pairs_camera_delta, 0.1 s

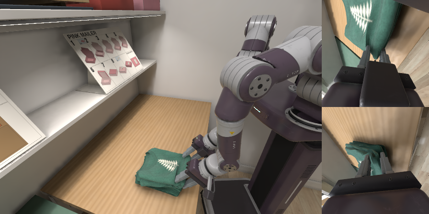R 128 236 725, -60 63 49, 74 67 4, 30. L 84 300 619, -59 59 55, 75 65 10, 30. Base. Camera 1410, -4 -86 -52

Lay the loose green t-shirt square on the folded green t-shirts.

R: position x=+4 y=+0 z=-2 rotation rx=-0.4 ry=+0.1 rz=-0.1 | L: position x=+4 y=+0 z=-2 | base forward=+0 left=+0 turn_left=+0.0
